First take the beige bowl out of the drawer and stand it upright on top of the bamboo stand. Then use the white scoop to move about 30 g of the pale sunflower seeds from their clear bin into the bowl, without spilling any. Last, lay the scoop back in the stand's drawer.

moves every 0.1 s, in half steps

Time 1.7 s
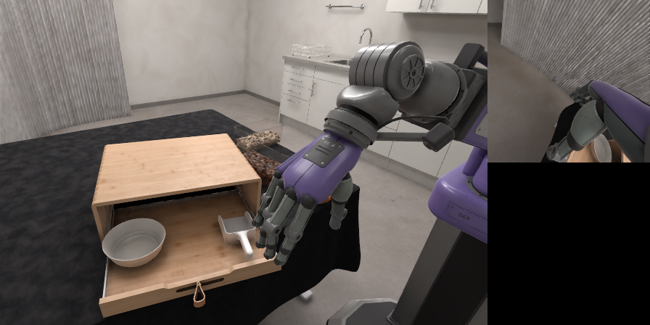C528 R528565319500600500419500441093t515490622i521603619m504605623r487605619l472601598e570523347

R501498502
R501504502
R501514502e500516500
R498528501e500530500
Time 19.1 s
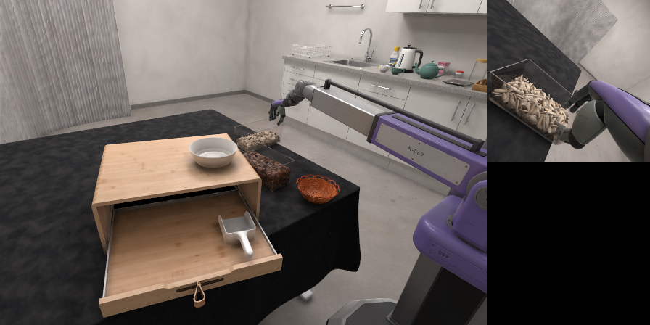C528 R545615574491599511437485576036t515522622i521573623m504573623r487573620l473575608e582571527

R498496494
R498496494500500500500
hold
hold
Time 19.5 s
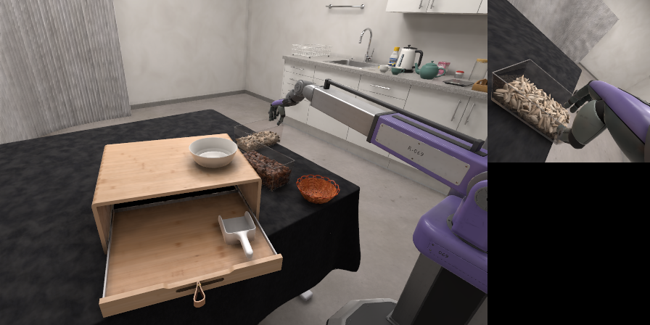C528 R545614573491599511437486576036t515522622i521573623m504573623r487573620l473575608e581570526

R498508497
R495520497
R495534497500502500500
R496542498
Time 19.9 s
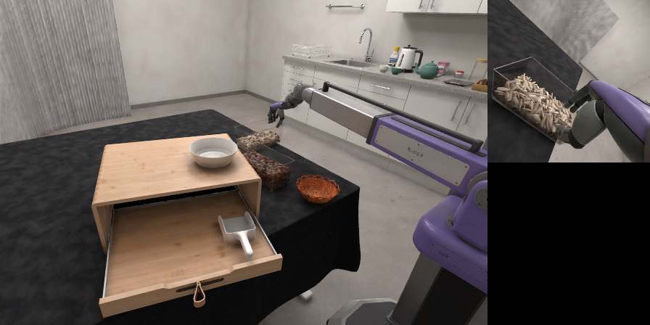C528 R544619573491599510437486577036t515522622i521573623m504573623r487573620l473575608e580574526

R497540500
R496536501t500501500m500498500r500498500l500499500
R497526500t500504500i500496500m500495500r500495500l500495500
R497516500r500495500
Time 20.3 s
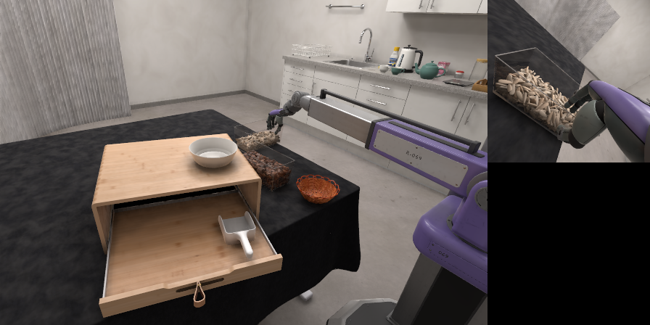C528 R543627574491599511437486577033t515523622i521573623m504571623r487571620l473573608e580581527

Rt500504500i500496500m500495500r500495500l500494500
Rt500503500i500496500m500495500r500495500l500494500
Rt500503500i500496500m500495500r500495500l500495500
Rt500503500i500496500m500495500r500495500l500495500
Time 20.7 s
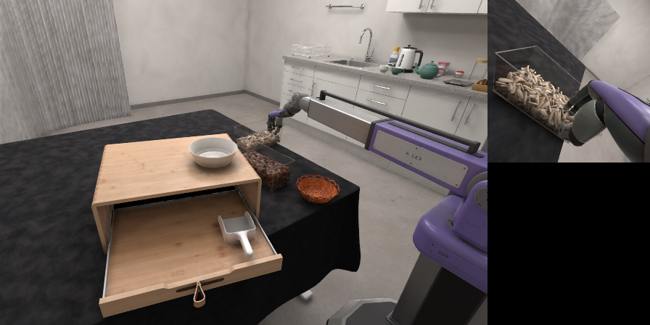C528 R543628574491599511437486577023t516528622i521567623m504564623r487565620l472566608e580582527

Rt499504500i500496500m500495500r500495500l500496500
Rt499504500i500496500m500495500r500495500l500496500
Rt500504500i500495499m500495500r500495500l500496500
Rt500504500i500495499m500495500r500495500l500496500
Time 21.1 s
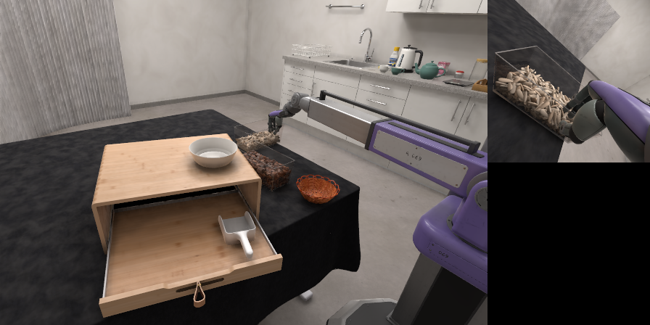C528 R543628574491599511437486577014t515532622i521563623m504559623r487560620l472562608e580582527

Rt500504500m500495500r500495500l500496500
Rt500504500i500499500m500495500r500494500l500495499
R500496497500502500500t500504500m500496500l500495499
R501496494t500504500
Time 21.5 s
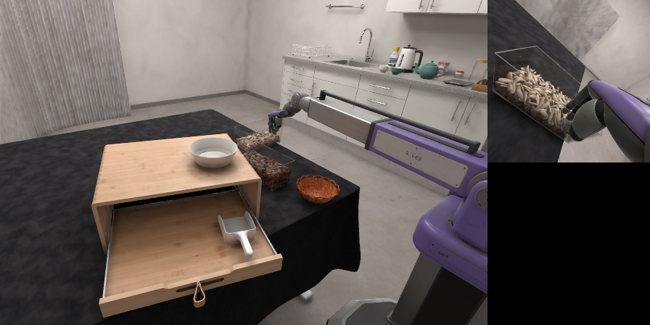C528 R543628574491599511438486577004t515537622i521559622m504553624r487553620l472555607e579582527

R501494489500506500500t500504500i500497499m500499499r500499499l501500500
R500494484500508500500t500499500i500495499
Rt500499500i500497499l500505501
Ri500502501
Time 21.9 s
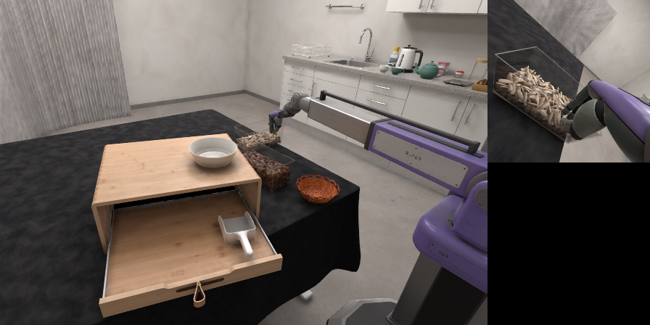C528 R543627572492599511441486579003t515537622i521555621m504553623r487553620l473556607e579581524

R500496497i500501500
Ri500497499
Rt501508497m500498499l500499500
Rt502520491i499491497m500494497r501497499l501498500
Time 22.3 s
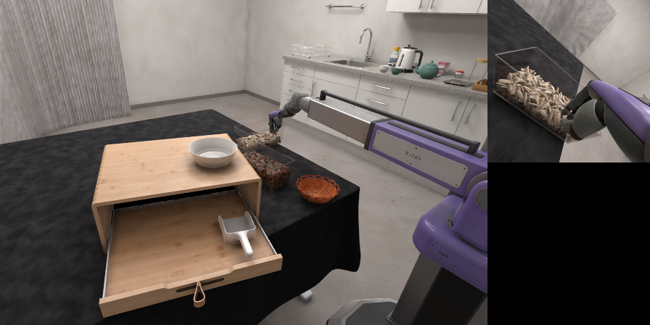C528 R543627572492599511441486579001t515537622i521554621m504553623r487553620l472559608e579581524

R499496496500502500500t504529485i499487495m500491496r501496498l501497500
R498496491500504500500t504530484i499485494m501490495r501495498
R499496486503508500500r501494498
R500496480503510500500m501489495r501495498l500499500
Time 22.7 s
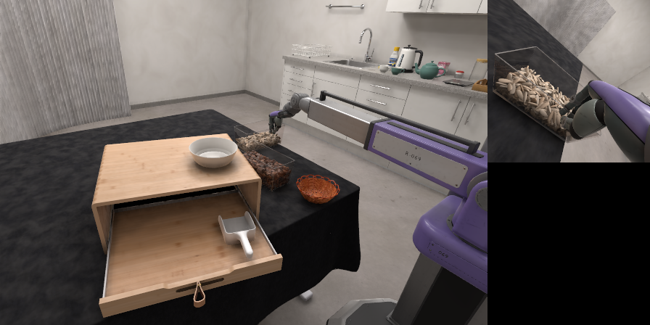C528 R543627571492599511442486581000t516540621i526552620m505553623r488553619l473556607e578581522

R499496476500514500500
R497496474500516500500t503530483m499490495l500499500
R498498471500516500500
R498498471500514500500i493486494l500499500
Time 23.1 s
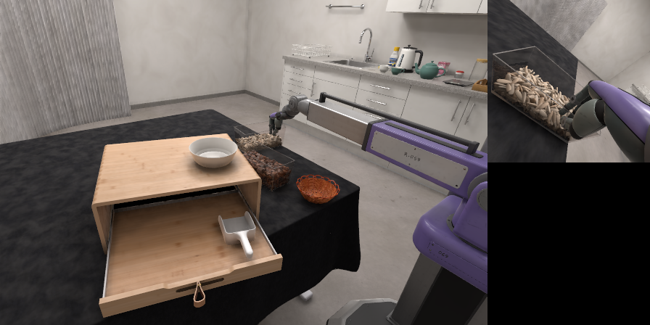C528 R543627566493599512452486587000t516539622i527551620m502552623r488552619l473555607e576582515

R495498474500514500500
R496498478500514500500
R498498481502512499500i500486494m503489494l500499500
R498500484502508499500
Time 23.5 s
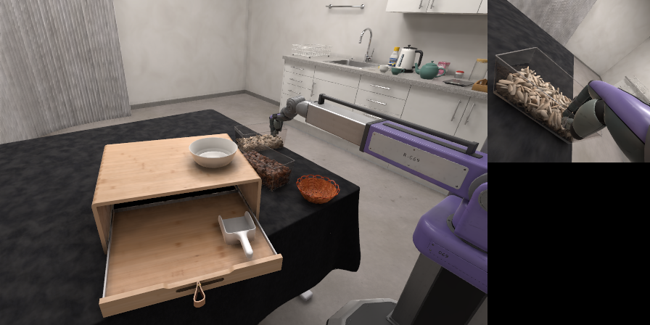C528 R543627561494599513461486591000t514540621i519552620m501552623r488553619l473555607e573582510

R496500488500506500500
R497502492
R498502494
Ri496485493m504488493l500498500
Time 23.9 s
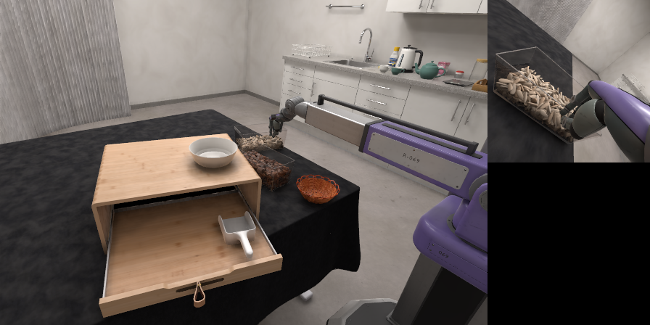C528 R542627560495599513463486592000t515540621i524552620m501552623r488553619l473554607e573582508

hold
hold
R500502497500502500500t506529484i501486494m504487493
hold
hold
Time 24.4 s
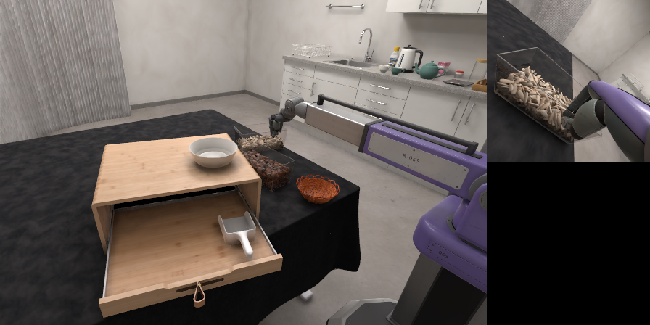C528 R542627560495599513463486592000t514540621i518553620m502552623r488553619l472553607e572582508

Rt503515494i502493498m503493497r500498499
Rt499500500i499500500m499500500r500499500l499500500
Rt500499500i499500500m499500500r500501500l500501500
Ri499500500m499501500
Rt500500499i500501500m500501499r500501500l500501500
Rt500499499m500501499r500501500l500502500
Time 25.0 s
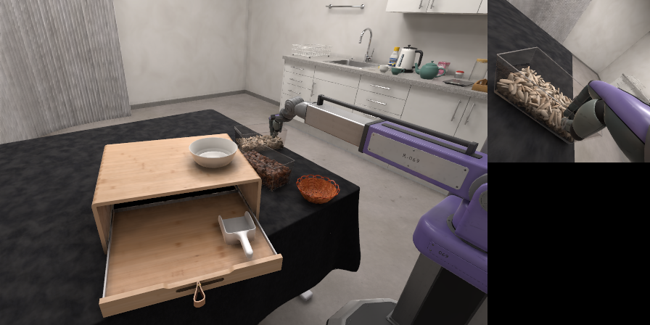C528 R542628560495599513463486592001t513538621i517554621m501554623r487554620l472555607e572582508

Rt500495500i499505501m499506500r500507501l500506501
Rt501490501i501512502m500512500r500511500l500511501
Rt501490501i502515502m502513500r500511500l500513500
Ri502513501m502507499
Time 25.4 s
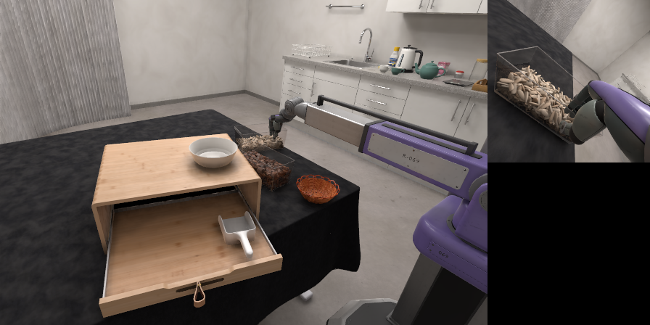C528 R542628560495599513464486592020t514530622i517565623m501565623r487564620l472565608e572582508

Rt501497500i503506500m501503500r500504499l500507500
Ri502500499m502501500
Ri502498500
Ri501497500
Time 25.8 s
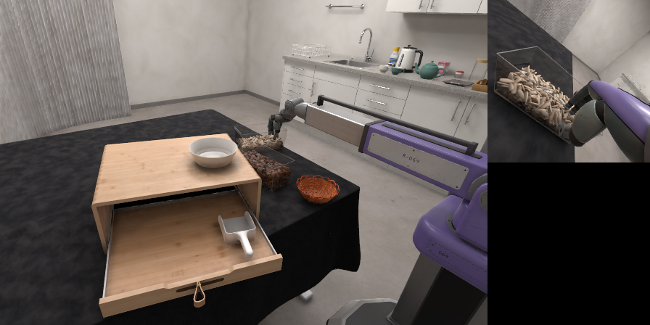C528 R542628560495599513464486592027t515527622i520570623m504568623r487568619l472572608e572582508

hold
hold
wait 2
R502488496
R502474496
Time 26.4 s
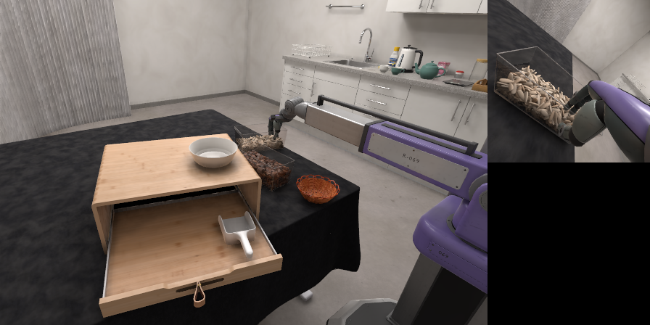C528 R542627560495599513464486592026t515527622i521568623m504568623r487568619l472572608e572582508

R502456493
R503438490
R503434490
R503446490
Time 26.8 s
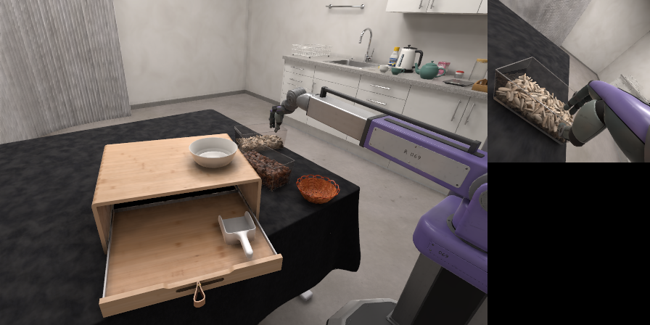C528 R543616558495599513464486592026t515527622i521568623m504568623r487568619l472572608e573572506

R502466493
R500482497
hold
hold
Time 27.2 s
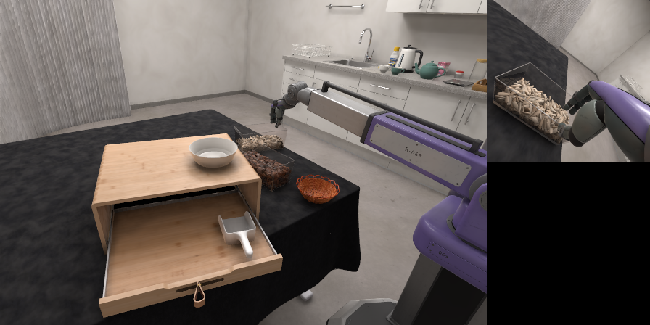C528 R543612558495599513464486592026t515527622i521568623m504568623r487568619l472572608e573568506

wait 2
Ri500501500
Rt500496501i500506501m500502501r500499500
R500498497t500485502i501517500m500511502r501491497l501497500
Rt500473502i502528498m501524502r502478486l505479494
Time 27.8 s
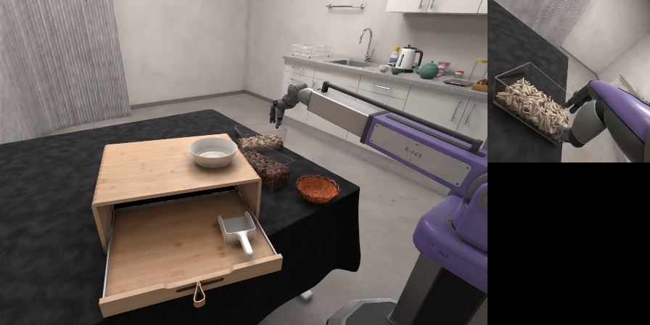C528 R543612558495599513464486592043t515518623i521579624m504575624r488563617l472570608e573569506

Rt500471500i503528496m502531500r503469470l509465479
Ri502519496m502526498r503473464l508469468
Rt500487498r501486475l505483471
Ri500503499r501496492l502494484
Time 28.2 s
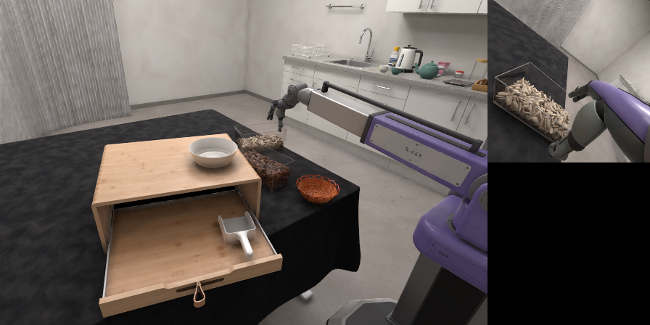C528 R543612558495599513464486592093t515492623i524603619m506604623r491532581l480534577e573569506

Rr500499497l502498495
R499498493t500501500i500498501m500498500r501499497l502499495
R499494476498504501500t500505500i500495502m500494500
R496490452497510502500t500508500i500492502m500491500l501500497
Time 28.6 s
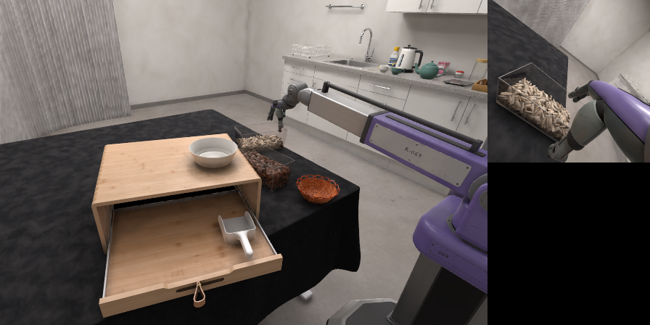C528 R543612555494599512466486593092t515493622i524600620m506601623r492531579l481533571e573568504

R491486423495518504500t500510499i500491502m500490500r500500499
R489484402494522505500t500510500i500490502m500489500
R489482392495524507500t500510500i500492502m500489500
R488482387493524508500t500511500i500492501m500489500
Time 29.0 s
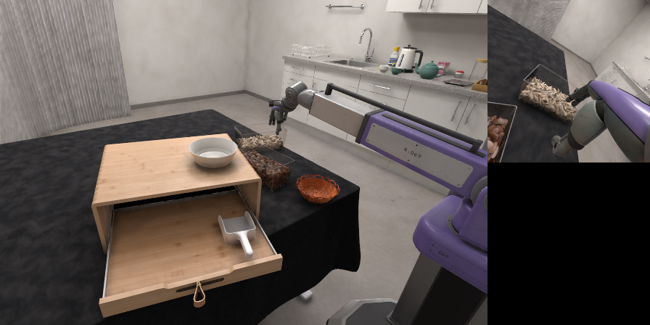C528 R540609535491599510482488598067t515506622i524588623m506588623r492531578l481533571e570566487

R488482387493524508500t500509500i500491500m500489500
R488484387493526508500t500507500i500490500m500489500
R488484387493524508500t500506500i500490500m500495500
R488484387493524508500t500506500i500496500m500495500
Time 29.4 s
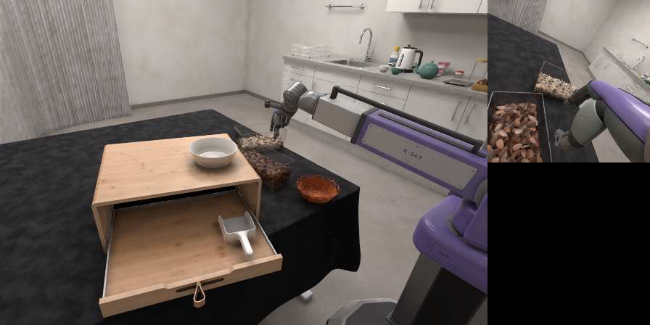C528 R538606511486599508500492600046t515515622i524576623m506577623r492531578l481533571e567563465

R491486388493524508500t500507500i500496500
R489486389493524511500t500500499i500497500m500496500r500500499
R488484387493522511500t501510498i499491499m500492498r500499496l501499497
R488482385495522509500t500498500i500499500m501500500r499500500l501500500
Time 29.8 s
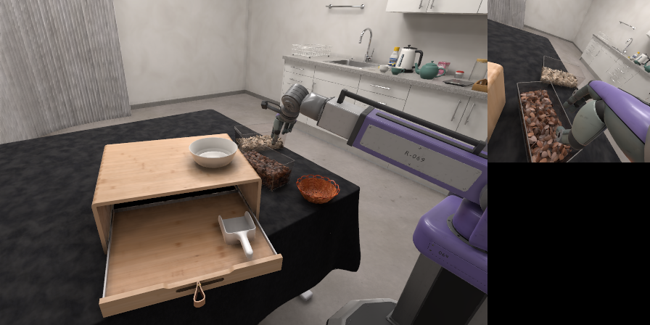C528 R535603487480598507518496598033t516522621i523570623m506570622r492531576l482532569e565561445

R490482386496524508500t500500501i500502500m500502500r500500501
R489482389497524510500t499498501
R488480387497522510500
R488482387496522511500
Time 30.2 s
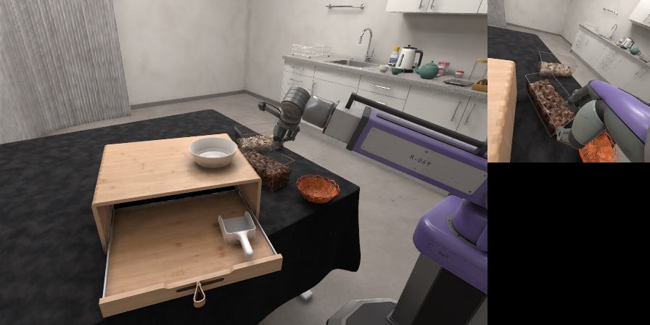C528 R533599467475596510533499595039t515520622i523574623m506574623r492531578l482532570e562558424

R488486387496522511500
R488490387497520512500
R487498386494520515500
R485508387492518516500
